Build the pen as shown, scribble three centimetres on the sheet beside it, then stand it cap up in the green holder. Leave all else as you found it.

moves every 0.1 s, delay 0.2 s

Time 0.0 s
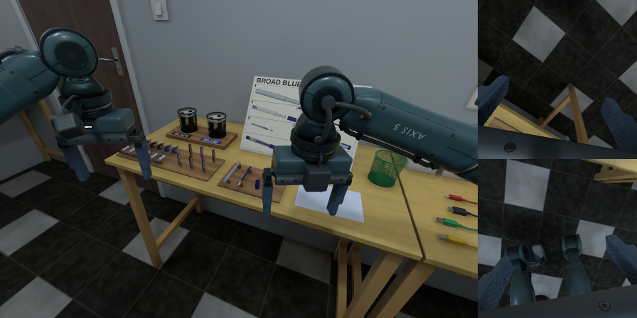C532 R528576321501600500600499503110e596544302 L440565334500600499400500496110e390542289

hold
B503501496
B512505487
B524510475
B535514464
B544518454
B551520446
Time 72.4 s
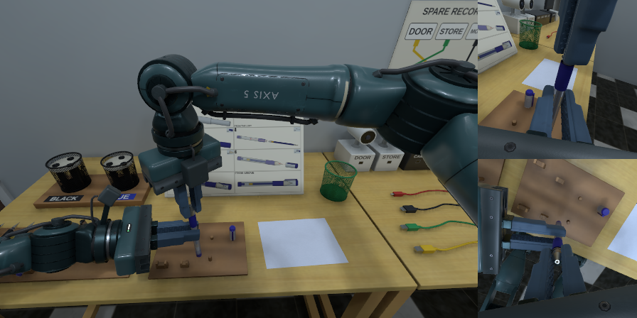C532 R479572319500600500587500549011e554519309 L480585319594518528529500404011e371550263

R500500500499559500500e498487495
R500500500500559500500
R499500500500559500500
R500501500499560500500
R500501500499559500500e497486493
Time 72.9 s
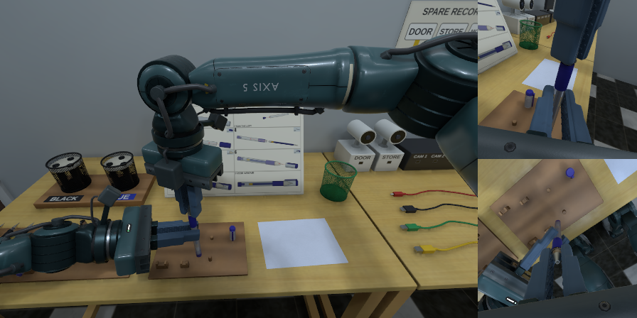C532 R479572319500600500582500443011e553513306 L480585319594518528529500404011e371550263

R500500500500559500500
R499500500500559500500
R499501500500559500500
R500501500500559500500
R500500500500559500500e494484490
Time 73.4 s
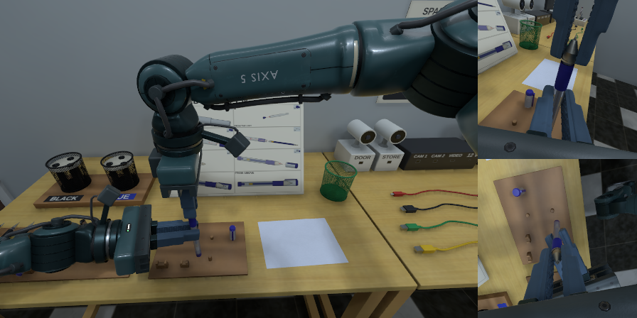C532 R479572319500600500484500401011e552505302 L480584319594518528529500404011e371550262

R500500500499559500500
R499501500499560500500
R499501500500560500500e490484487
R499501500500559500500
R500501500500558500500
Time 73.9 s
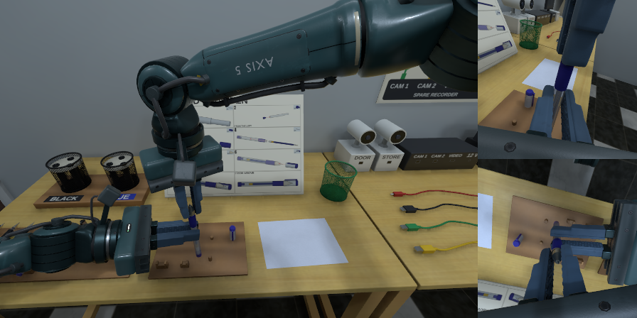C532 R479572319500600499404500472011e548497296 L480585319594518528529500404011e371550262

R500501500500559500500
R500501500499559500500e486485483
R500501500499555500510
R500501500500534499500
R500501500500512499500
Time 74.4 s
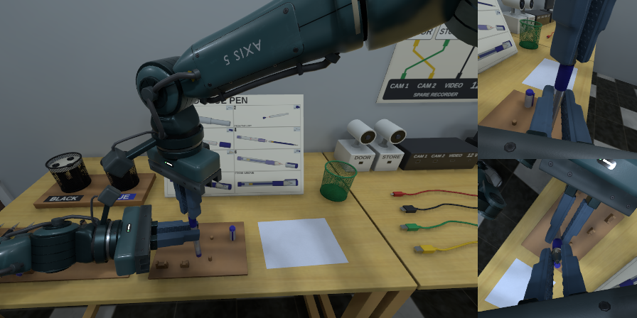C532 R479572319499600499433500574011e542489288 L480585319594518528529500404011e371550263

hold
hold
hold
hold
hold
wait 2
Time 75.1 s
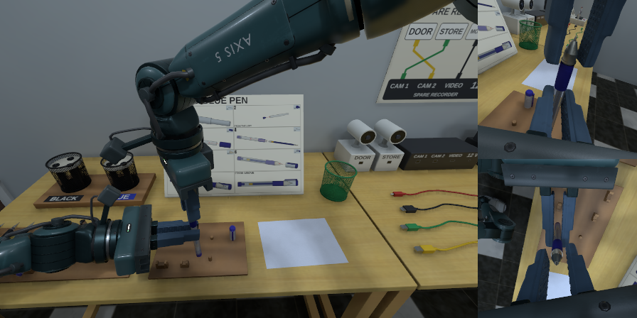C532 R479572319500600499449501586021e541488287 L480584319594518528529500404011e371550263

R500500499500475500500
R500499499500450500500
R500500500500441501500
R500500501500441501500
R500500500501441500500
R500499500501441500500
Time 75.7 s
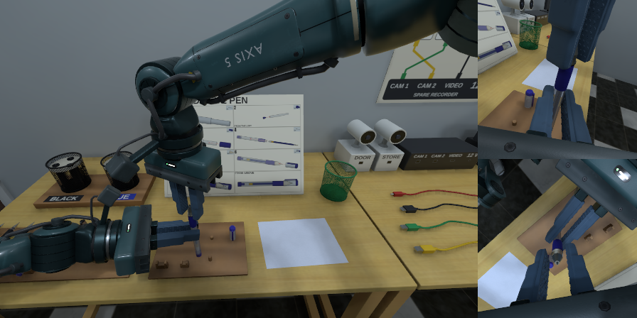C532 R479572318500600499402500521021e546495294 L480584319594518528529500404011e371550263

R500500500500441500500e507513511
R500500500500441500500
R500500500500441500500
R500500500500441500500
R500500501500441500500
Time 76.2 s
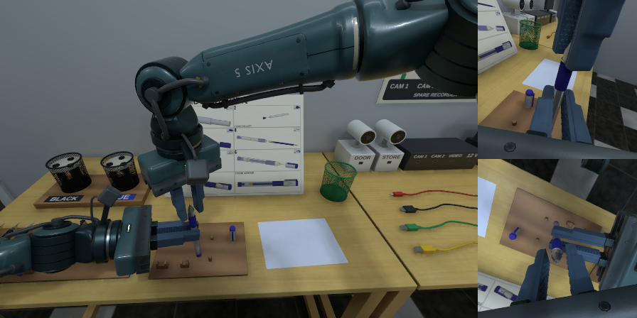C532 R479573318500600500439500421021e550503301 L480585319594518528529500404011e371550263

R500500500500441501500e504513507
R500500500500441501500
R500500500501441500500
R500500500501441500500
R500500500500441500500
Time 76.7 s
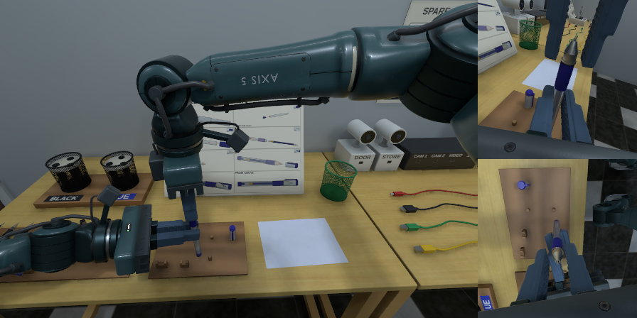C532 R479572319500600500545500411021e553511305 L480584319594518528529500404011e371550263

R501500500500441500500e501511505
R500500500500441500500
R500500500500441500500
R500501500500441500500
R500500500501441500500e500508503
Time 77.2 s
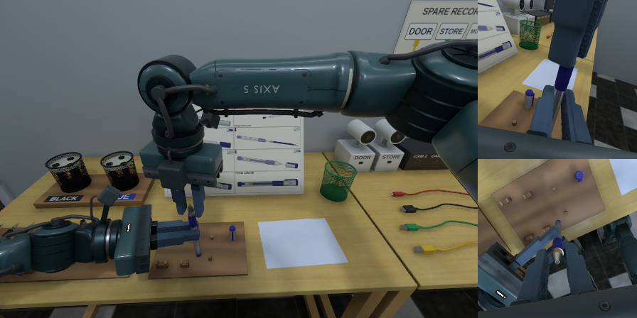C532 R479572319500600499600500502021e554518308 L480584319594518528529500404011e371550263

R500500500501445500479
R500500499500466500500
R500500500500488500500
hold
R500500500500504500500
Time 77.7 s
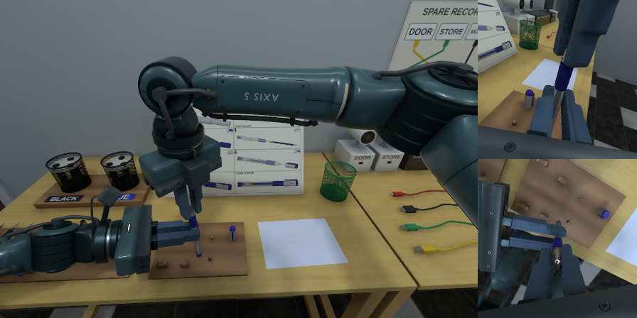C532 R479573318500600500571500570011e554522309 L480585319594518528529500404011e371550263

R500500500500525500500
R500500500500547500500
R500500500500557500500e499488496
R500500500499559500500
R500500500499559500500
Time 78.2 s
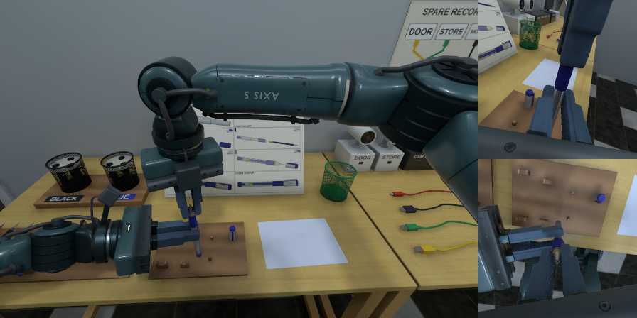C532 R479573319500600500598500518011e554519308 L480585319594518528529500404011e371550263

R500500500500559500500
R500500500500560500500e498485494
R500500500499559500500
R500500500499559500500
R500500500500559499500
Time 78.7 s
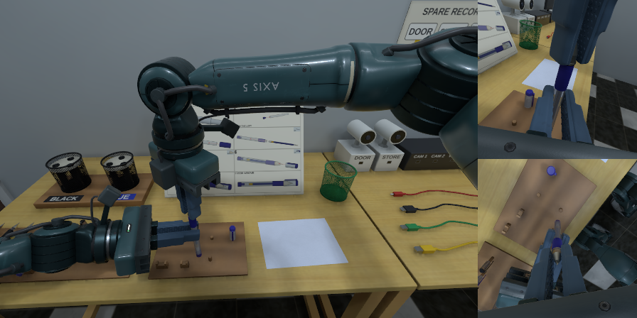C532 R479573319500600500559500419011e553512306 L480585319594518528529500404011e371550263

R500500500500559499500e496484492
R500500500500559500500
R500500500500559500500
R500501499500560500500
R500500499499560500500e493484488
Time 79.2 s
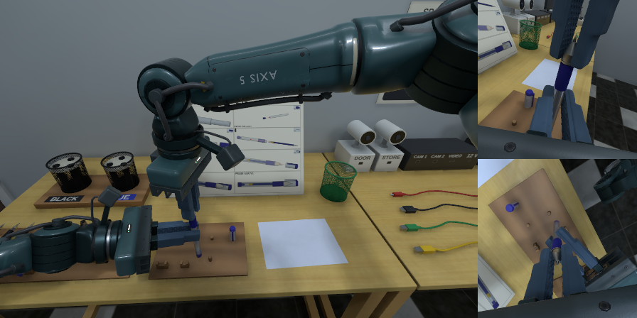C532 R479573319500600500453500412011e551505302 L480585319594518528529500404011e371550263

R500500499499559500500
R499500500500559500500
R499501500500559500500
R500501500499559500500
R500501499499559500500e488484485
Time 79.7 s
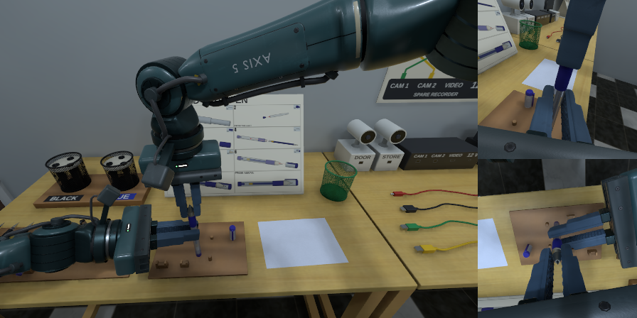C532 R479572319500600500400500505011e547496295 L480584319594518528529500404011e371550262

R500500500500559500500
R500500500500559499500
R500501500499560499500
R500501500500555500500
R500500500500534500500
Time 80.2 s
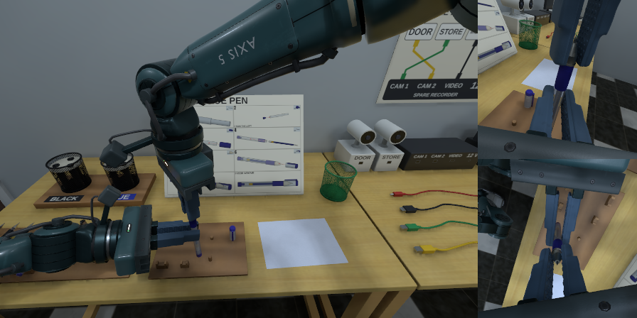C532 R479573318500600499461501592012e540488287 L480585319594518528528500404011e371550263

R501500500500512500500
hold
hold
R500501500500500500511
hold
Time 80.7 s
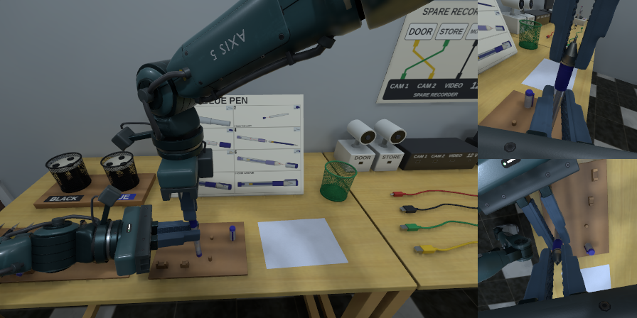C532 R479573319500600500491500600011e538486284 L480585319594518528528501404011e371550263

hold
hold
R500498500
R500492500
R500485500
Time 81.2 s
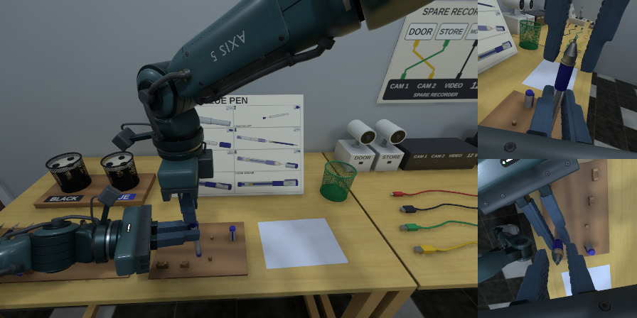C532 R479573318500600500491500600022e538486284 L480585319594518528529500404011e371550263

R500480500
R502479500500500500508 L501500500498500500500
R515487501 L503498501490497497500
R531495504500499500500 L506496503479494494500
R549500506 L510493504466490491500
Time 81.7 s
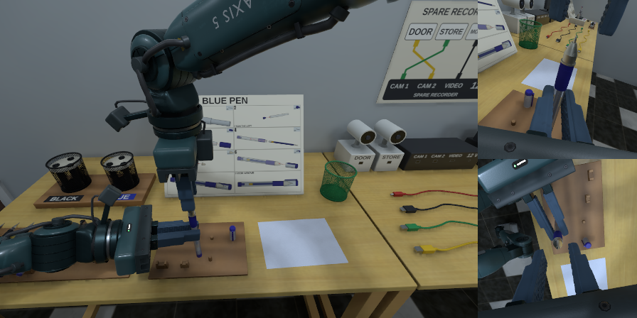C532 R482564319500600500491500600030e542483281 L481584320594518529530494405011e371550263

R562503507500498500500 L512491505456487488500
R567511507e560505505 L513491504452486487500
R567519507500498499500e566517511 L513492505450485487500
R566525508500497499500e570529513 L514492505450485487500
R564527507500497499500e572542511 L515492505451485486500
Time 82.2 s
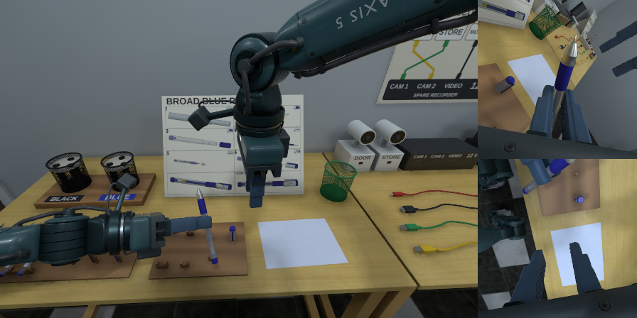C532 R514568322500600500488500599030e571484282 L487580322591524535539423450011e374544270

R559531507500498500500e565547507 L521495510452484486500
R551534507500498500500e553547503 L528500514453482486500
R538536505500498499500e538543503 L534505518457481486500
R526537503500498499500e524537504 L537509523461479486500
R522540503500498499500e519534503 L541511526461477486500
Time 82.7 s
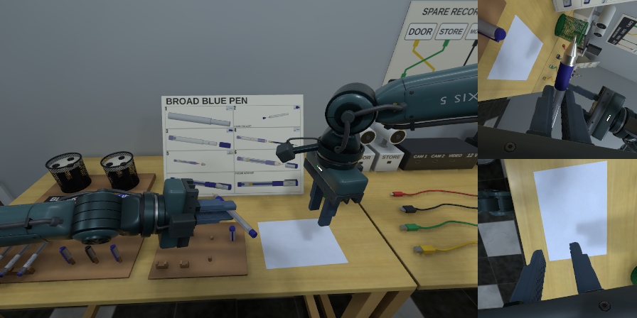C532 R543586325499600500483500599030e603508285 L500579328587533538516410541011e383553282

R523543503500498499500e519537501 L545513528459476485500
R521539503500498500500e516533499 L548514529457475484500e560539526
R516530502 L549515529456475485500
R509518501 L544517525462478487500
L536520521472483490500
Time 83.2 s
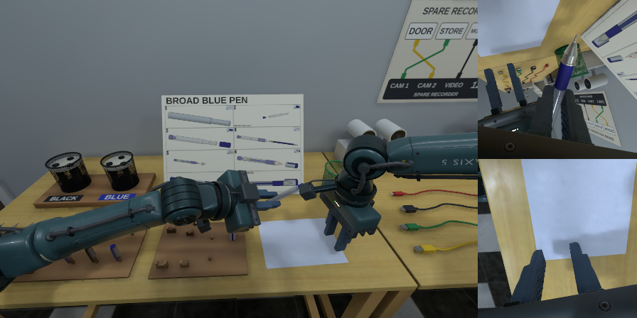C532 R555606326500600499480501598030e612525285 L525586343578544544467470589011e413576296

R501501500 L524520516483490494500
L513517510
L505511506500499500500
hold
hold
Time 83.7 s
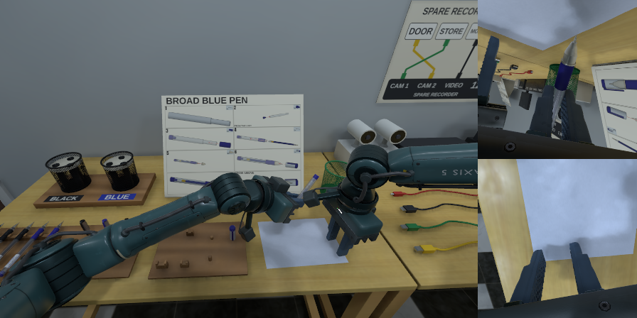C532 R556608326500600500479500598030e612526285 L537596350575550543450500587011e429583298

R500501500 L500501500500500500500
R499506500e502507501 L501507501
R499511500e501512503 L502513501499500500500
R500511500e501511502 L502512501
R500507500 L501508500
R500503500 L500504500
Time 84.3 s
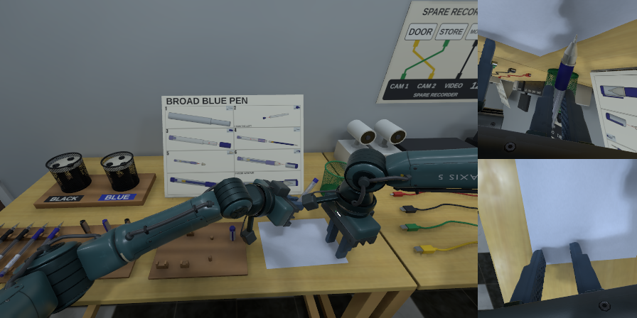C532 R555612326500600499480501598030e613530286 L538600350575550543450500587011e429585297

hold
hold
L500502497
L500502495
L497502495
L495502496
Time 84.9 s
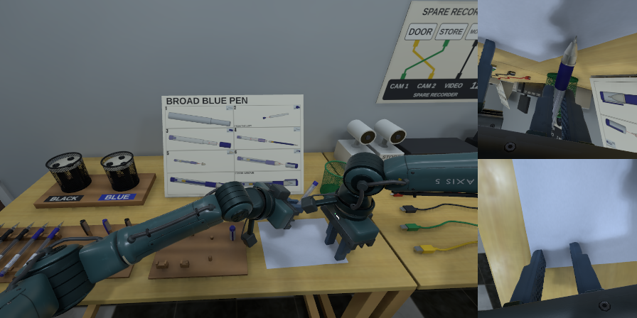C532 R555612326500600499480501598030e613530286 L538600349575550543450500587011e429585296

L494502497
L494502496
L496502495
L499502495
L500502494
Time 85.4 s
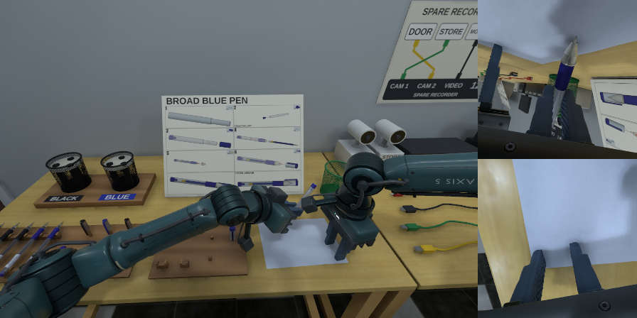C532 R555612326500600499480501598030e613530286 L536600347575550543450500587011e426586295

L500502494
L497502495
L495502496
L494502497
L495502497
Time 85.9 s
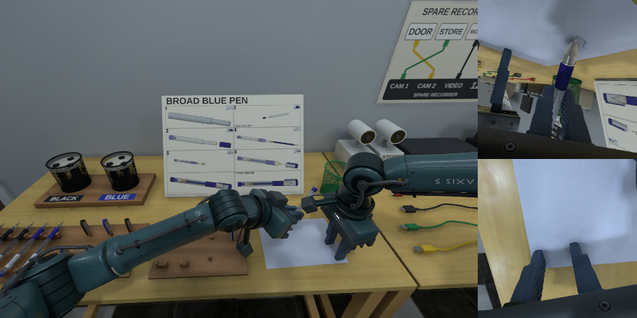C532 R555612326500600499480501598030e613530286 L535600344575550543450500587011e425587294

L496502499
L498502500
hold
hold
L499494500501500500500
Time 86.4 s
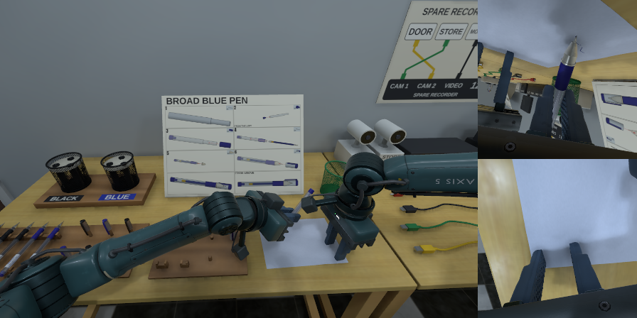C532 R555612326500600499480501598030e613530286 L533600343575550543450500587011e424588293

L496485499504501500500
L484476494514505503500
R500501500500500500497 L471473488526510506500
R500495500 L460475482537514508500
R498487501501498500500 L454478478544517510500
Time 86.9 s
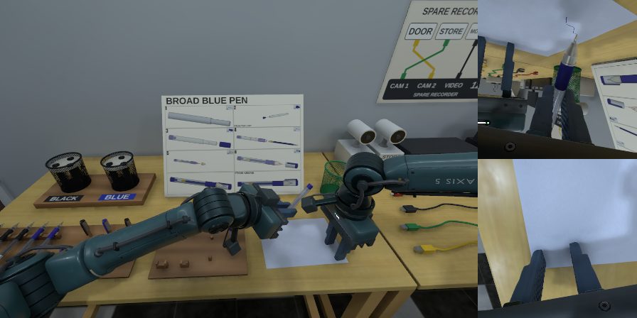C532 R555612326500600499480501598027e613530286 L526591340577544547458479588011e415584293

R487479502501492500500 L451479475547519511500
R474476503500484500500 L450480474548519511500
R460478505500476500500 L450480473548518511500
R450481506500470499500 L452482473547518511500
R445484507500468500500e458489528 L456488477547517513500
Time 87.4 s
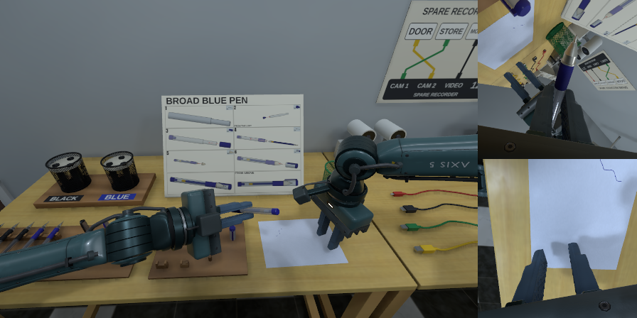C532 R545602327500600500458500591027e607525291 L500580327587517546494411544011e382569274

R445488507500468500500 L461495483548515516500
R447494507500472500500 L467503488548513518500
R448500506500476500500 L471509493548511519500
R449503506500478501500 L473511495548509519500
R451504506500480501500 L473512495547508519500
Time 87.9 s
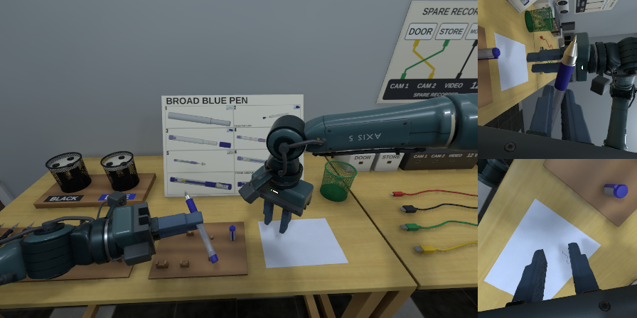C532 R515597331501600500416501554027e582523305 L479578318594510532525414455011e369556256

R460504505501484501500 L473512495547509519500
R472503504501489500500 L475512496545509518500
R486501503 L480509497537507515500
R496500501500499501500 L485506498526504510500
R501500500 L493503499514502505500
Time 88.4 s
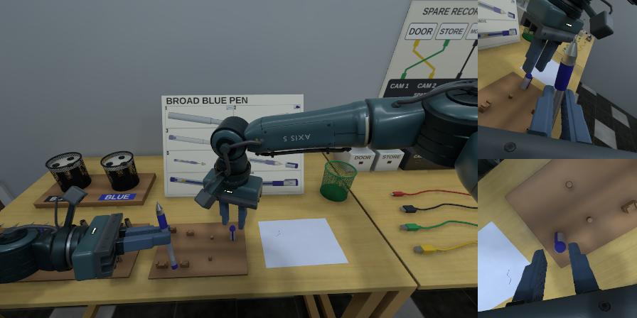C532 R497598334501600500405501531027e565526310 L466584315594517529531487406011e366555245

hold
hold
hold
R501506500 L500500500
R501512501
R501517501
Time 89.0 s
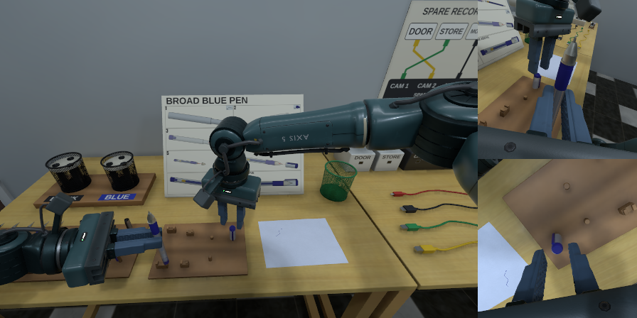C532 R497598334500600500405500531027e566527310 L464584315594518529529500404011e366555244

R500519501
R500518500
R500514500
R500507500
R500502500
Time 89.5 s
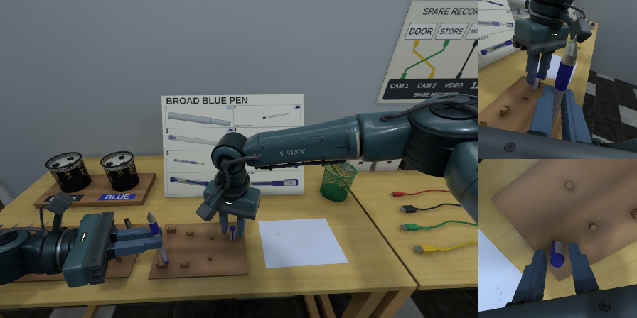C532 R497608334500600500405500531027e565532311 L464584315594518529529500404011e366555244

hold
R500500500500500500473
hold
hold
hold
hold
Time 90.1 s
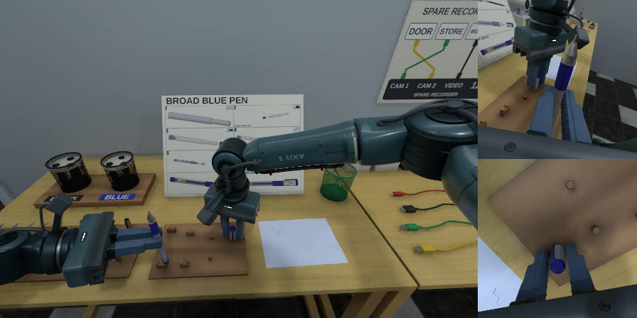C532 R497609334500600500405500531014e565532311 L464584315594517529529500404011e366555244

hold
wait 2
R500491500
R500479499
R499461498e501476495
R498446497500500499500
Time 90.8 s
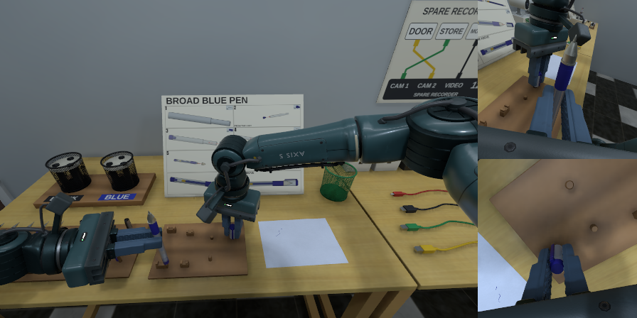C532 R497604334500600500405500531014e566530311 L464584315594517529529500404011e366555244

R496436496
R495434496
R494436494
R490443491 L501500500
R481462483 L507500502
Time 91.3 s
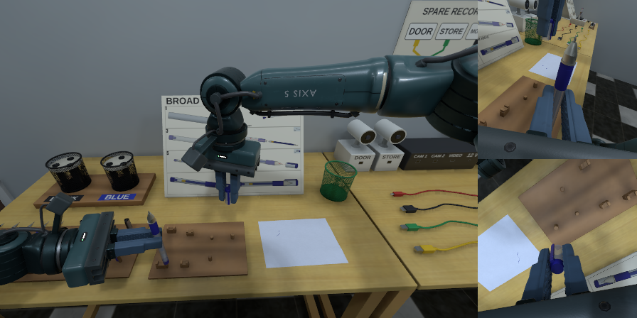C532 R495571332500600500405500531014e565513306 L464584315594517529529500404011e366555244

R472483475 L516500504
R469497473 L526500507
R472503476 L532500509500500501500
R483507484 L528500508
R493507493 L520499505
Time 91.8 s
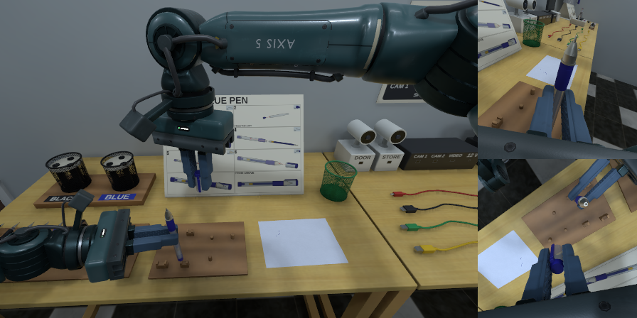C532 R481561320501600500405501531014e554507303 L474585318594518529529500404011e369560253

R498505499 L510499503500500500500
L503500501
hold
hold
R501504501
R501509501
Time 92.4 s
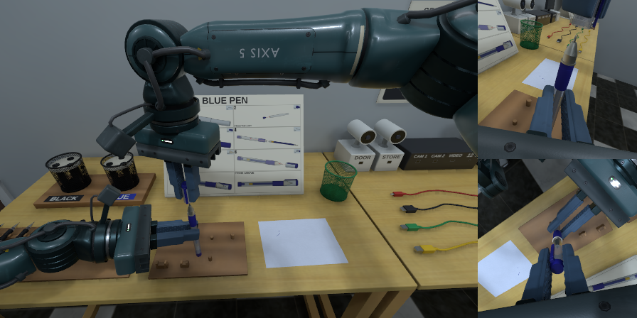C532 R479563319500600500405500531014e552508304 L480584320594518528529500404011e371561258

R501511501
R501511501
R500510500
R500509500
R500509500
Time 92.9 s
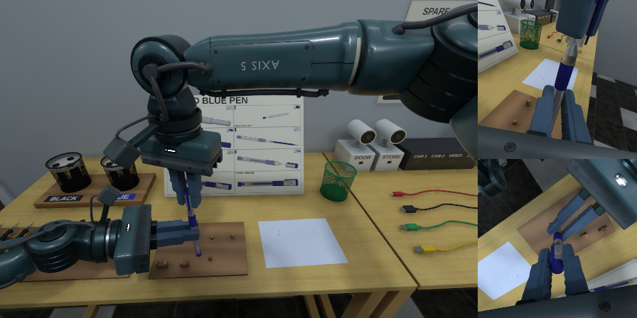C532 R479568319500600500405500531014e553510305 L480584319594518528529500404011e371561258

R501509500
R500508500
R500508500
R501508500
R501509500
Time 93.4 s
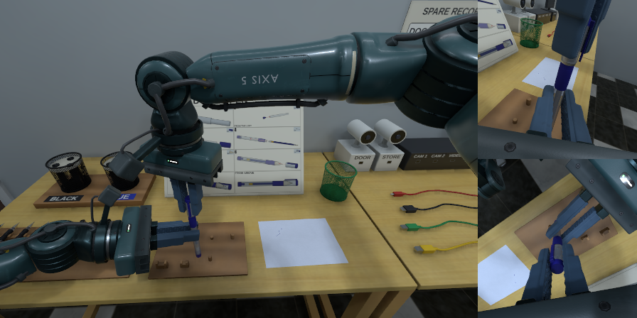C532 R479571319500600500405500531014e553511305 L480585320594519528529500404011e371561258

hold
hold
hold
R501503500
R501499500
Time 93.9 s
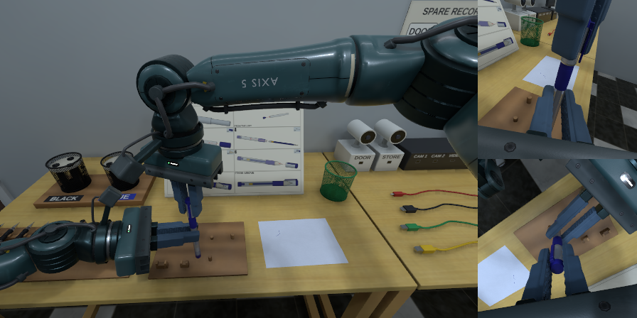C532 R479572319500600500405500531014e553511305 L480586320594520528529499404011e371561258

R500496500
R500495500
R500496500
hold
hold
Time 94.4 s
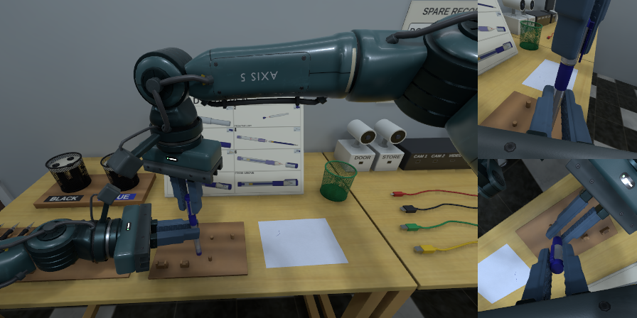C532 R479570319501600500405501531014e553511305 L480584320594518528529500404011e371561258

hold
L499502500500500500519
L498501499
L491500497
R502499500 L483500495
R511496505501500500500 L474501492
R522491512 L468501491
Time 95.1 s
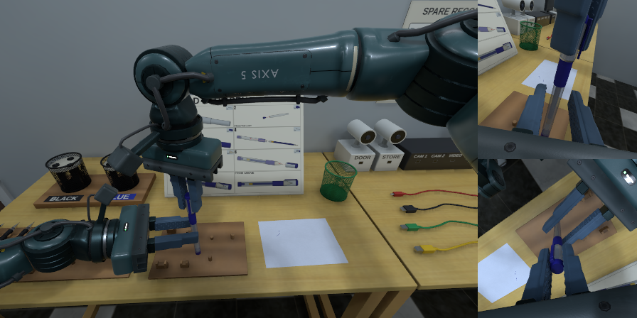C532 R479569319500600500405500531014e553510305 L477583319594518528529500404030e369560254

R536484519502500500500 L469501491
R546479525503499499500 L474501492
R550478527503499499500 L486500495
R551478527503500499500
R552478527504500499500e536494487 L500500500
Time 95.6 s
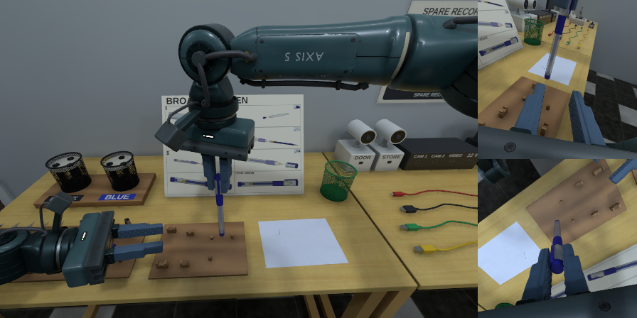C532 R497562328501600504405499530014e570508303 L462584314594518529529500404030e365554242

R551478527504500499500
R550479528504500500500
R551482528503500500500
R553488528503500499500
R554494529504500499500
